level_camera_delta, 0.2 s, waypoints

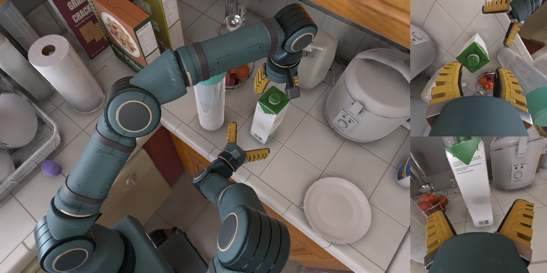R 100 780 340, 67 8 74, 74 5 -68, 87. L 147 606 403, 0 100 0, -100 0 4, 54. Camera 1845, -5 91 40, 100 5 0

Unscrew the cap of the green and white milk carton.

R499507506502501489500 L513509508500512500499
